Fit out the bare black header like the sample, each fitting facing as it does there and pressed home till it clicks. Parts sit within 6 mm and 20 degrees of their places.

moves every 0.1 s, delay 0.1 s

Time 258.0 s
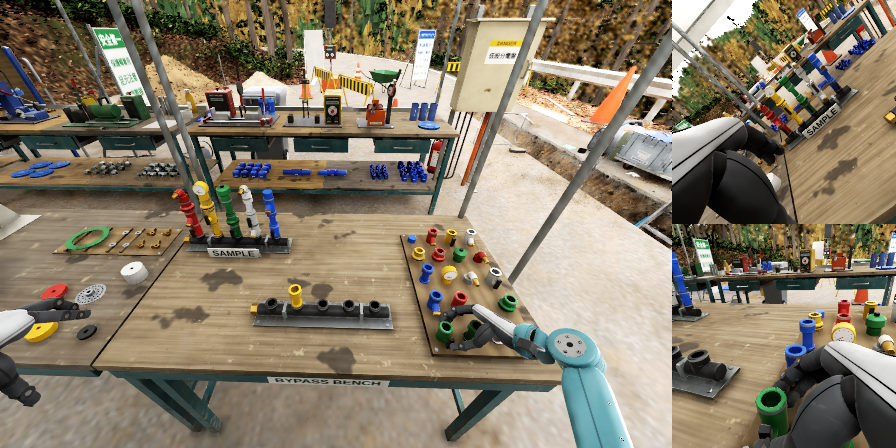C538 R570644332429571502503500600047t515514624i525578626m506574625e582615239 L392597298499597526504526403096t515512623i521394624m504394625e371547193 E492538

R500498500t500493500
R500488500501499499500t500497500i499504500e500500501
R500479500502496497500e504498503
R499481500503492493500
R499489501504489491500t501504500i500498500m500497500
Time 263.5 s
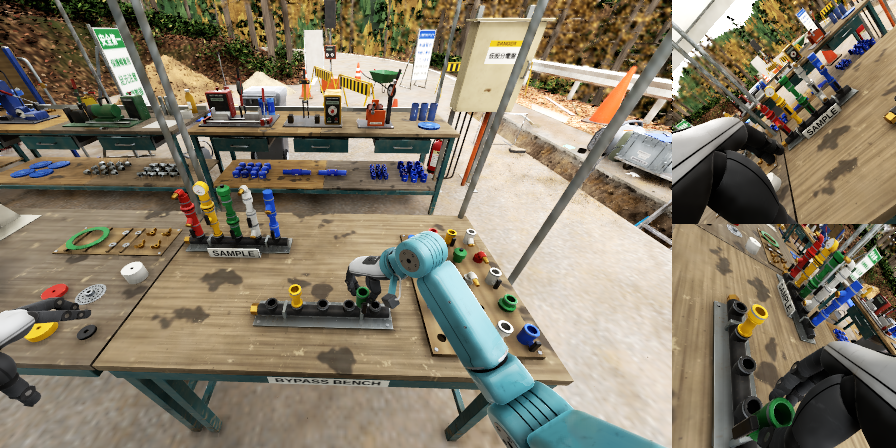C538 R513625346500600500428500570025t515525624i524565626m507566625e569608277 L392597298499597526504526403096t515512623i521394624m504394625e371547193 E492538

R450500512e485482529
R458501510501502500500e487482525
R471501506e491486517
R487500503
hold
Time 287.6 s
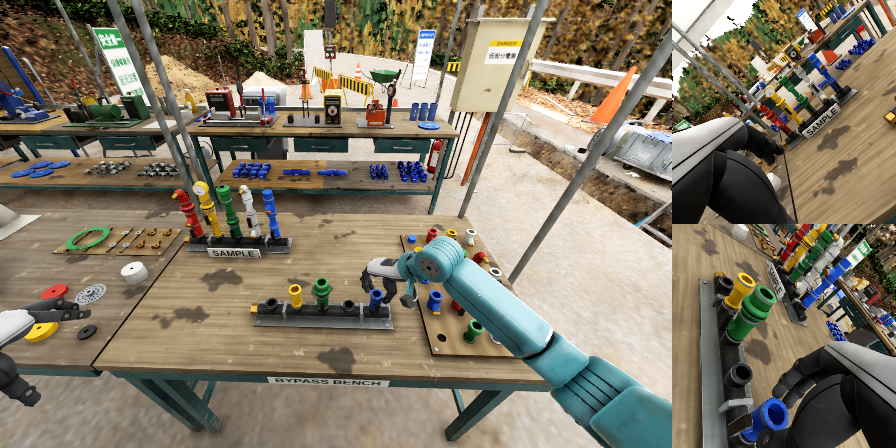C538 R526630351498600501432498573036t515522625i524573626m507573626e591598281 L392597298499597526504526403096t515512623i521394624m504394625e371547193 E492538

R513495485500500498500m500500499
R511506488
R505512495
R502514499
R503515499
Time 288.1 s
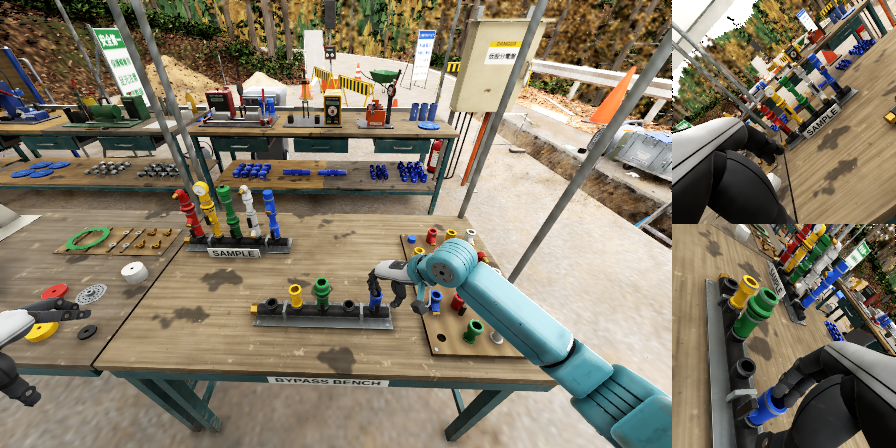C538 R530629347499600502432498573037t515520625i524572625m507573625e595597278 L392597298499597526504526403096t515512623i521394624m504394625e371547194 E492538

R504518498m500501501
R504519498497500498500i500502501m500502501
R504520498
Rm500503502
Ri500503501
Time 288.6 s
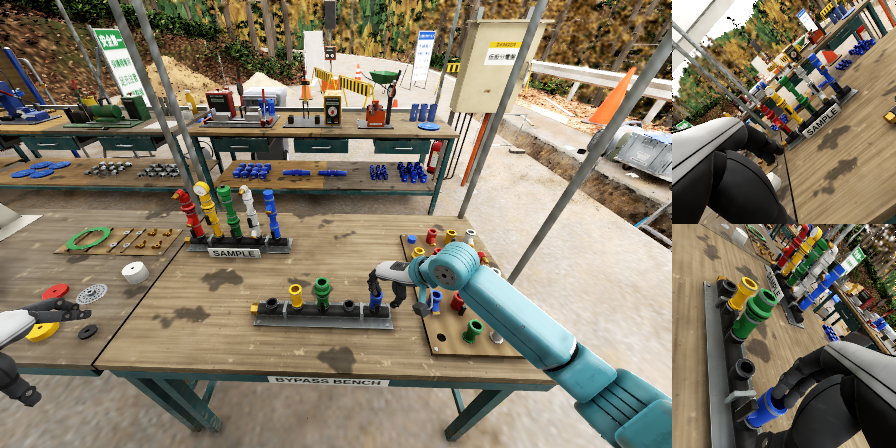C538 R530629347496600503432495573036t515520625i524572625m506572624e596598277 L392598298499597526504526403096t515512623i521394624m504394625e371547194 E492538

Rm500504502
Ri500504502
R503512498m500505503
R501500499e494501505
R501486499i500504501
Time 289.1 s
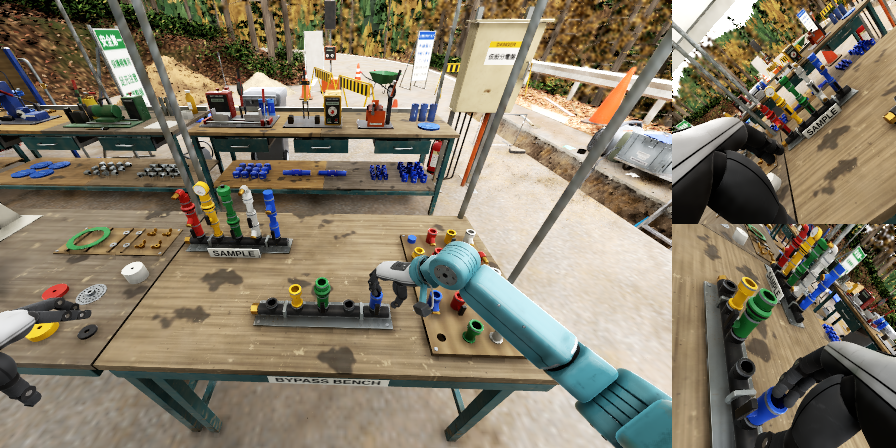C538 R531629347497600502432496573038t515520625i524573626m506573625e596598277 L392597298499597526504526403096t515512623i521394624m504394625e371547194 E492538

R505470497
R513458493499502499500i500499499m500499499
R520454490500503500500i500497499m500498498
R526456490500504500500t500498500i500499500m500500499
R532459489500505500500i500501500m500501499
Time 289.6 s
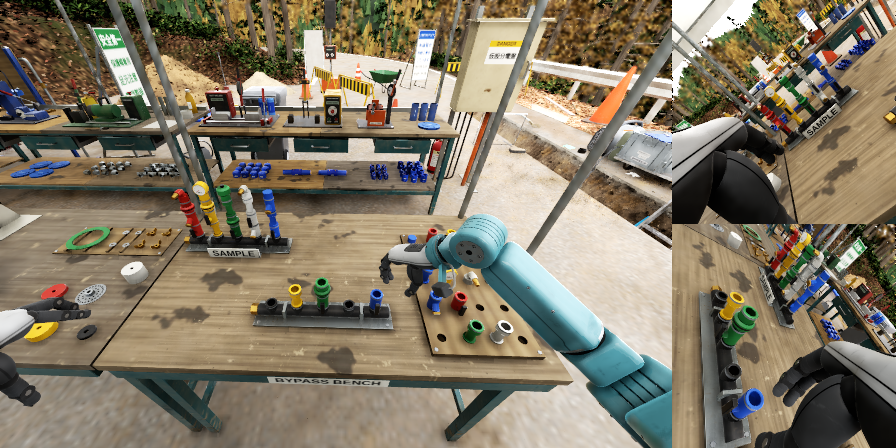C538 R537611343499600501434499575039t515520625i524574626m506574626e600593279 L392597298499597526504526403096t515512623i521394624m504394625e371547193 E492538

R537465487499506500500
R541471486499506500500
R544477485499507499500
R546484482499507499500
R547491478500507500500e529485459
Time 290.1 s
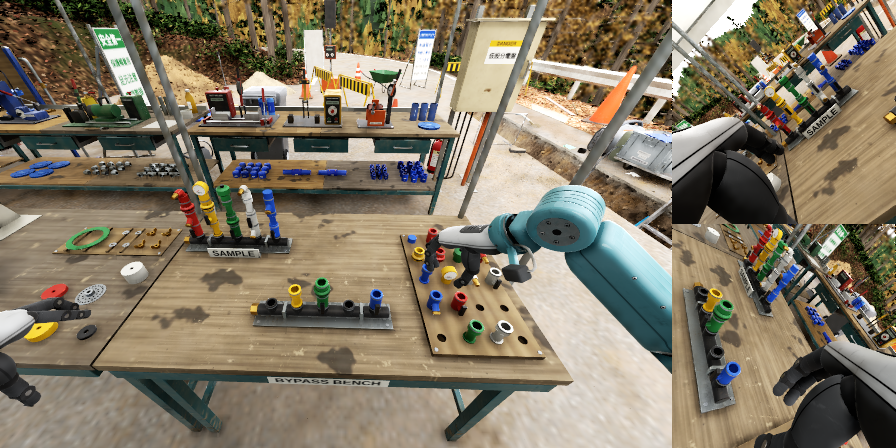C538 R558595336500600500443500582042t515519625i524575626m506576625e615582273 L392597298499597526504526403096t515512623i521394624m504394625e371547193 E492538

R546498475500507500500e521494453
R543506472500507500500e510507450
R540512469499507500500e498519449
R537519466499507500500
R533525465499507499500
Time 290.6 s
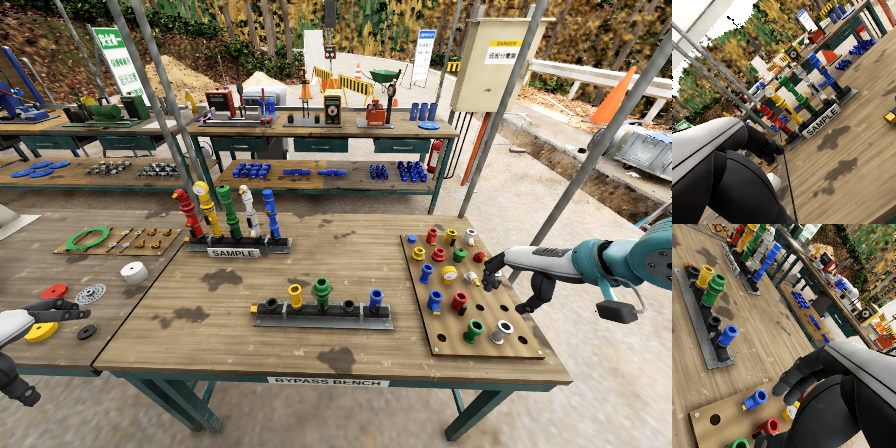C538 R580597321499600501454499589042t515519624i524575626m506576625e623583248 L392597298499597526504526403096t515512623i521394624m504394625e371547193 E492538

R528531464499507499500
R523536466499507499500
R519540469500506499500
R515544474500506499500
R510546480499505500500
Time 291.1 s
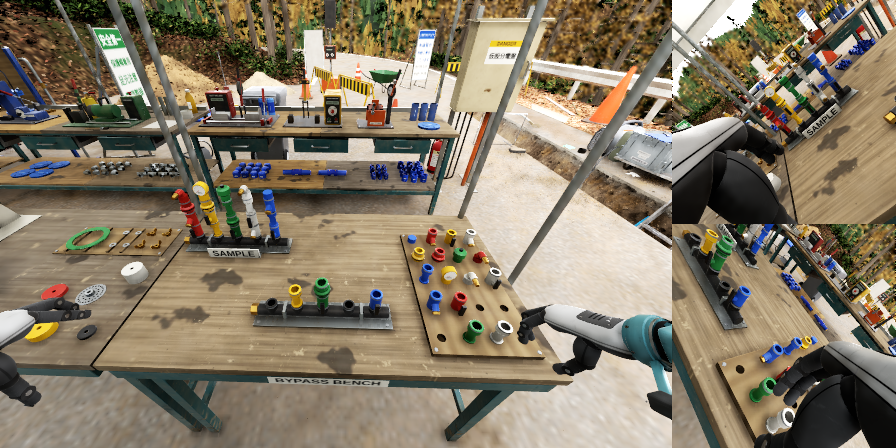C538 R593614304500600501464499593042t515519624i524575626m506576625e610594220 L392598298499597526504526403096t515512623i521394624m504394625e371547194 E492538

R505545487499504500500
R503534493
R501517498
hold
hold
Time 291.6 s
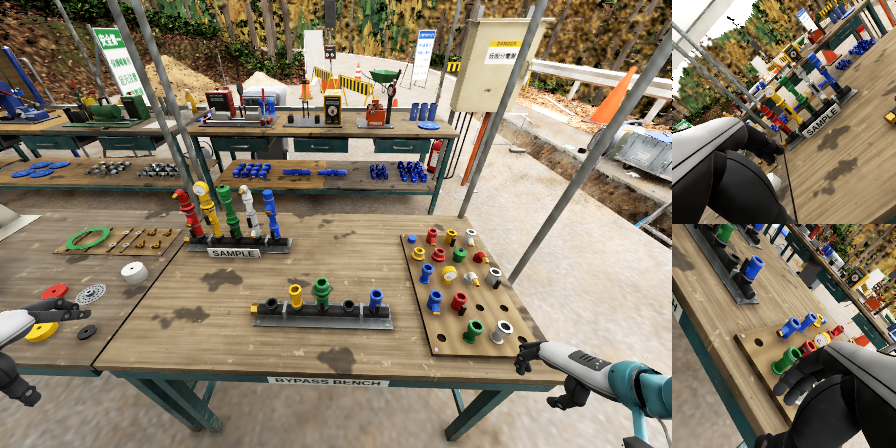C538 R595631299500600500469500595042t515519624i524575626m506576625e600598208 L392598298499597526504526403096t515512623i521394624m504394625e371547194 E492538

hold
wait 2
B499496506
B497489517
B495480530
R502501499 B493473542
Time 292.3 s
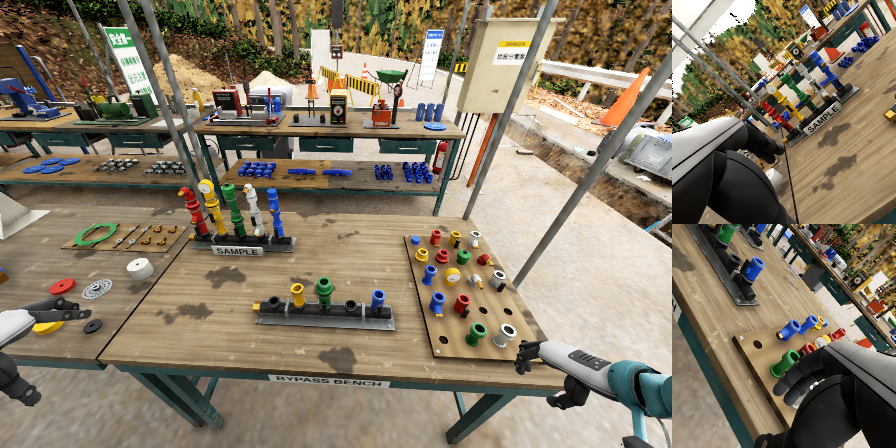C538 R596630299500600500469500595042t515519625i524575626m506576625e599598207 L392598298499597526504526403096t515512623i521394624m504394625e370547195 E492538

B492466552
B491460560
B491456567
B490453572
B490451575
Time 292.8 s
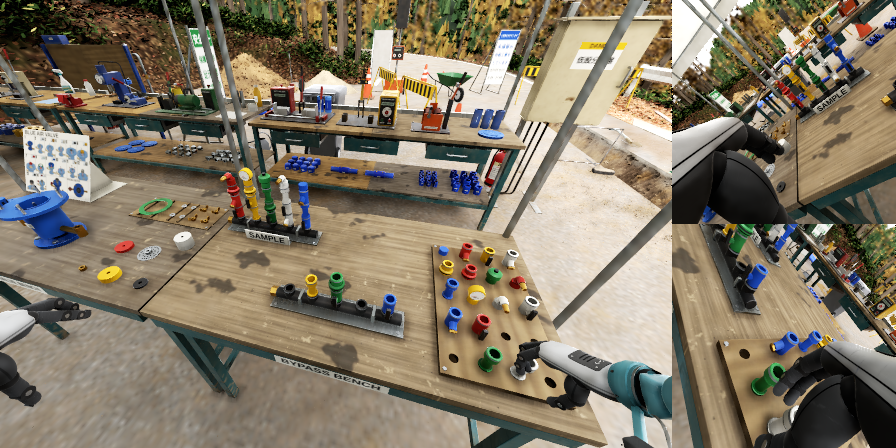C538 R596631299500600500469500595042t515519624i524575626m506576625e597598206 L392598298499597526504526403096t515512623i521394624m504394625e368547198 E492538

B490451575
B490451574
B490453571
B491457566
B492462559
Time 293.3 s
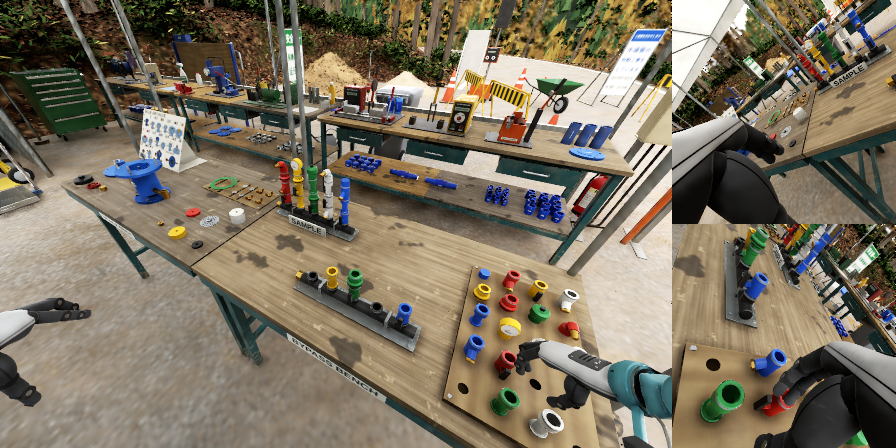C538 R595631299500600500469500595042t515519624i524575626m506576625e597598206 L392597298499597526504526403096t515512623i521394624m504394625e368547197 E492538

B493468550
B494475539
B495482528
B497490516
hold
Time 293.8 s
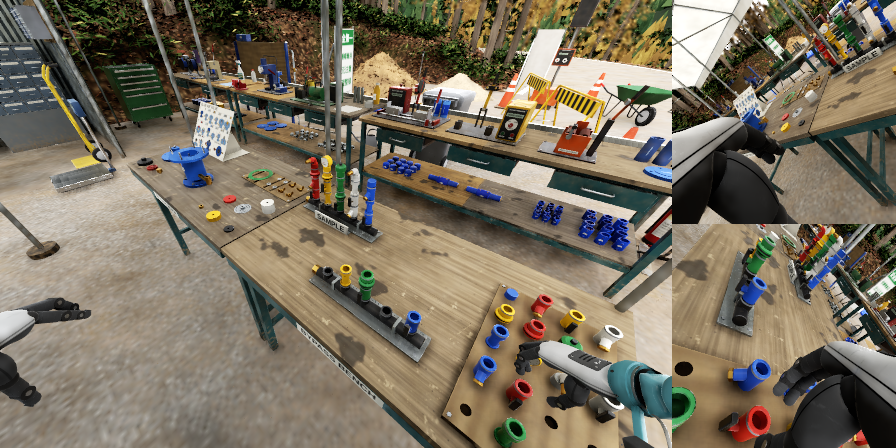C538 R595631299500600500469500595042t515519625i524575626m506576625e599598207 L392597298499597526504526403096t515512623i521394624m504394625e370547194 E492538

hold
hold
hold
hold
hold
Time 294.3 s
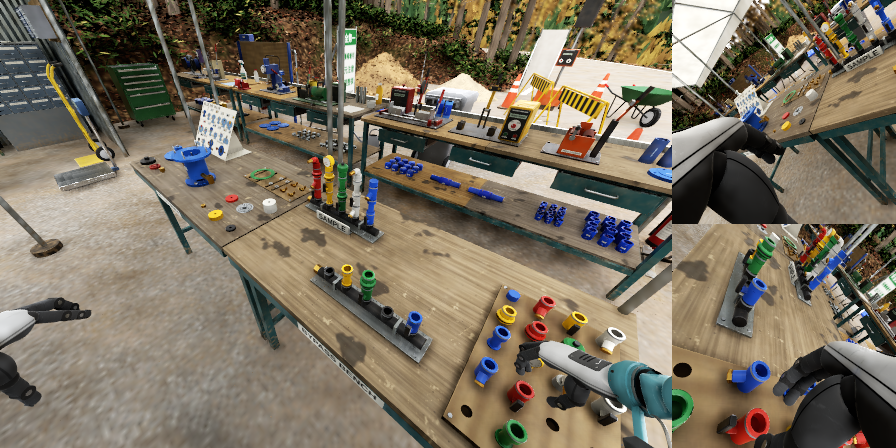C538 R596631299500600500469500595042t515519625i524575626m506576625e600598208 L392598298499597526504526403096t515512623i521394624m504394625e371547194 E492538

hold
R500512502
R499524504
R499527504
R499522502t500503500i500497500m500498500
R500516500t500505500i500494500m500496500
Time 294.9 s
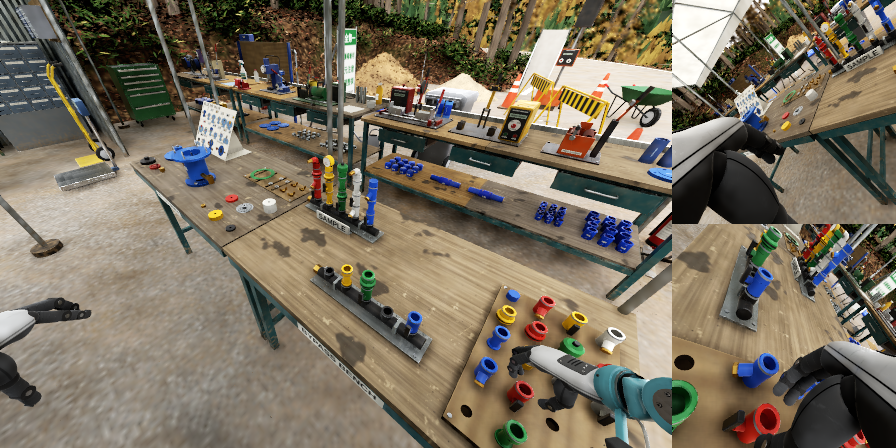C538 R595638300500600500469500595042t515519624i524575626m506576625e598599208 L392598298499597526504526403096t515512623i521394624m504394625e371547193 E492538

R500511500t500505500m500496500
R500506500t500505500i500494500m500496500
Rt500504500i500494500m500496500
Rt500504500i500494500m500496500
Rt500499500i500499500m500496501
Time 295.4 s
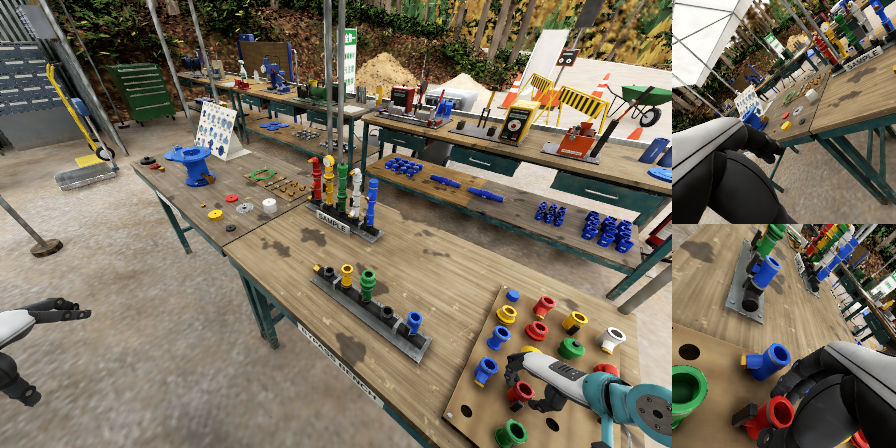C538 R595644300500600500469500595029t515525625i524568626m506570625e596600208 L392598298499597526504526403096t515512623i521394624m504394625e371547193 E492538

Rm500496500
Rt500502499i500498499m500499500
Rt501509499i499494499m500499499
Rt501513498i499493499m500498499
Rm500496499
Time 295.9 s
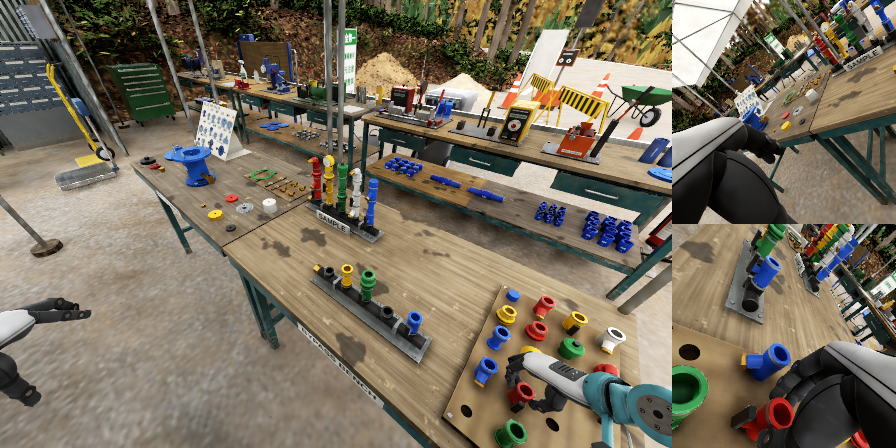C538 R595644300500600500469500595027t515524624i524566626m506567625e596600208 L392598298499597526504526403096t515512623i521394624m504394625e371547194 E492538

R500491500i499493498m500495498
R500475501t501511497i499492498
R496460506
R489453514
R481454522t502513497i499492498
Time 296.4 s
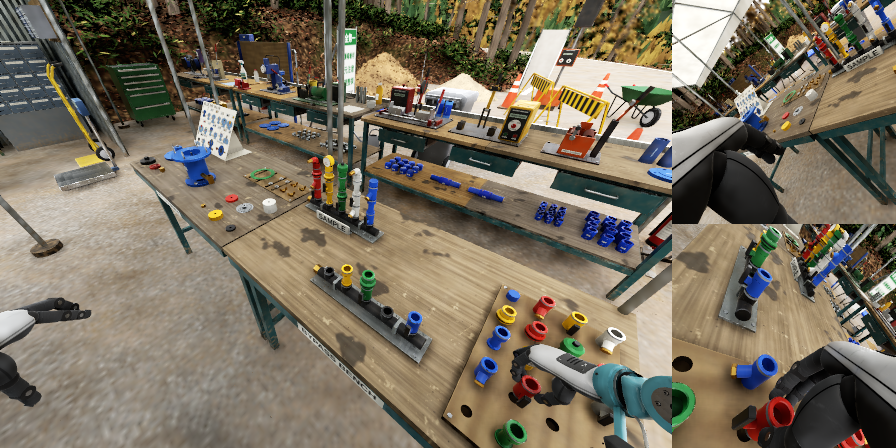C538 R595634301500600500469500595025t515526625i524565626m507567625e600599209 L392598298499597526504526403096t515512623i521394624m504394625e371547194 E492538

R475460529t502515496m500495498e518504546
R470466534
R467471537
R465476539i498491497m499494498
R464480539
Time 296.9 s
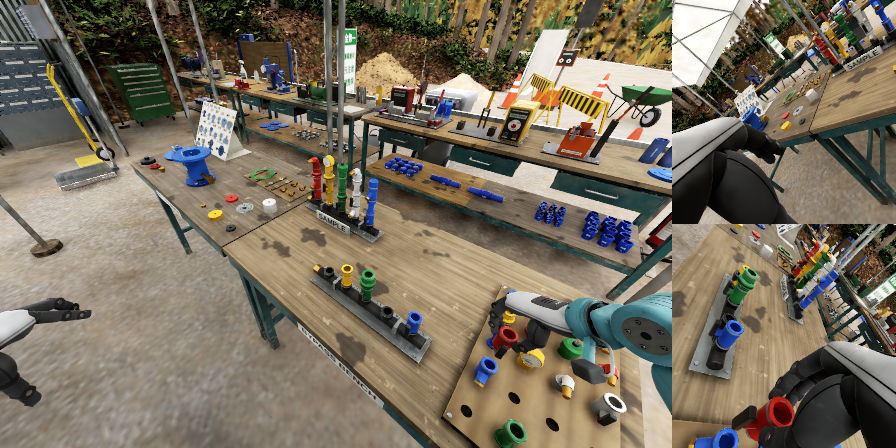C538 R581614316500600500469500595025t515526624i525565626m507567625e609599234 L392598298499597526504526403096t515512623i521394624m504394625e371547194 E492538

R463483540e492498562
R462484540e483499560
R461487540e476499557
R460489540e471498552
R459491540
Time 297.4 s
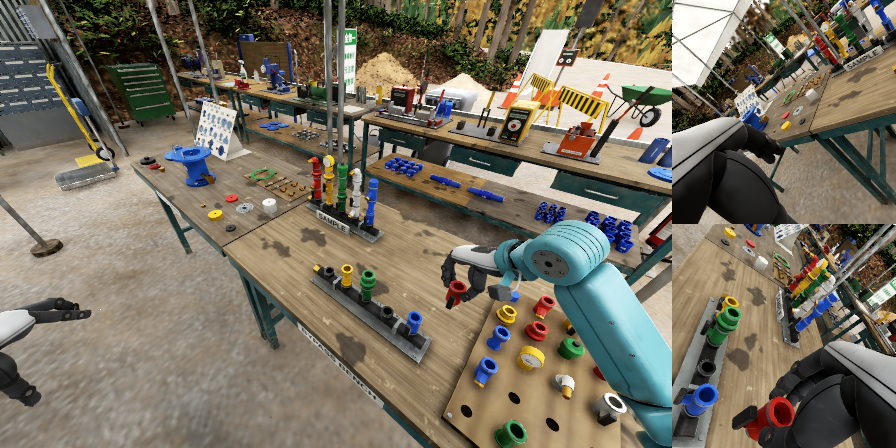C538 R562605337500600499469501595025t515526624i524565626m506567625e604598266 L392597298499597526504526403096t515512623i521394624m504394625e371547193 E492538

R458492540
R458495540
R458498539
R457500538
R456503537
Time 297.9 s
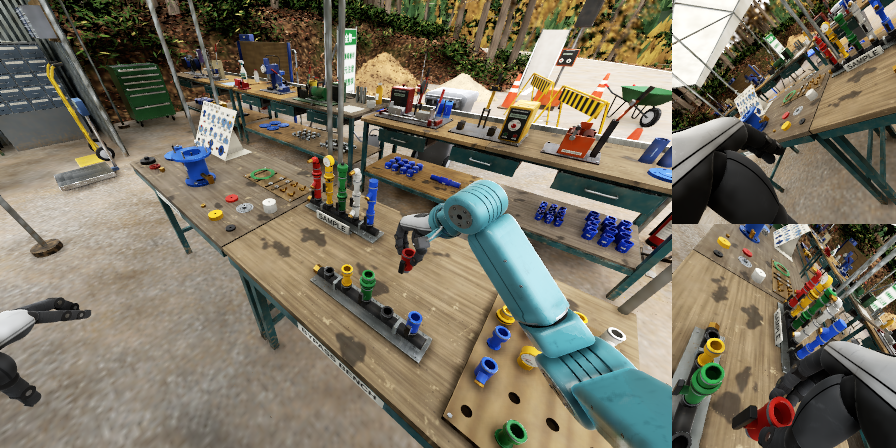C538 R540602358500600499469501595025t515526624i524565626m506567625e585594289 L392597298499597526504526403096t515512623i521394624m504394625e371547193 E492538

R456506536
R455509534
R454513531e464484517
R453518528e467482515
R455525522
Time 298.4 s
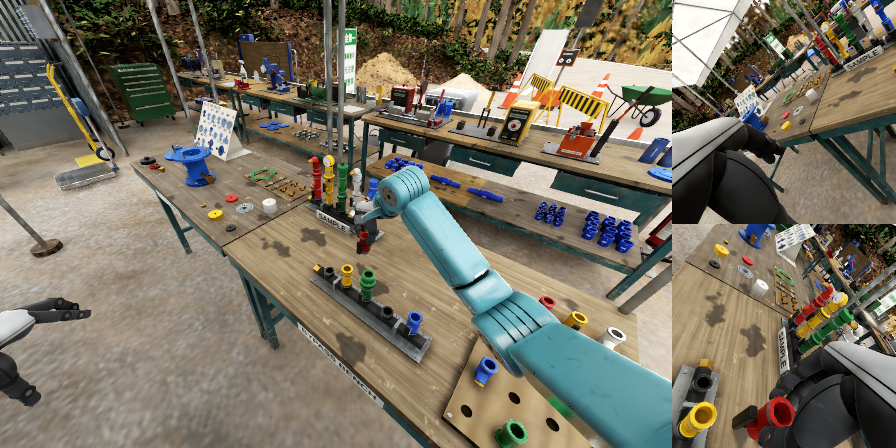C538 R517606376500600499469501595025t515526624i524565626m506567625e565586301 L392598298499597526504526403096t515512623i521394624m504394625e371547193 E492538

R457533514
R462536504
R472535495
R483526492
R493514495
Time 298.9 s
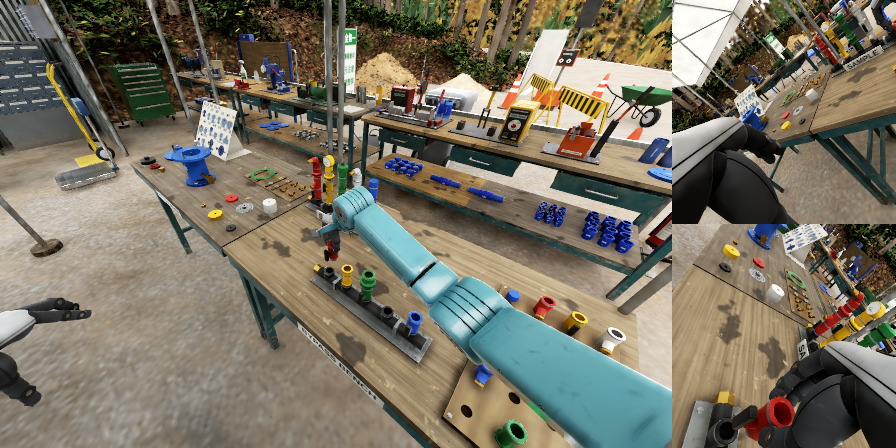C538 R496621382500600499469501595025t515526624i524565626m506567625e549583303 L392598298499597526504526403096t515512623i521394624m504394625e371547194 E492538

hold
hold
hold
R500506500500501501500
R499512501
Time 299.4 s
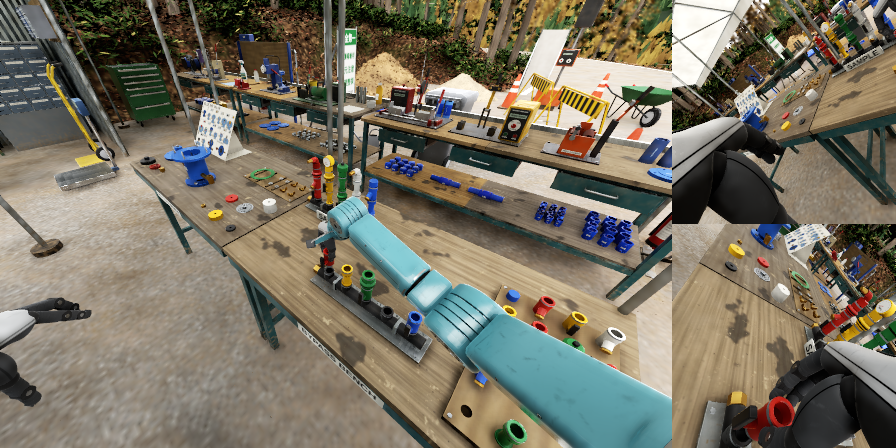C538 R494625381500600500469500595025t515526624i524565626m506567625e548585302 L392598298499597526504526403096t515512623i521394624m504394625e371547194 E492538

R499514501500501501500
R500511500
R500509500
R500508500
hold
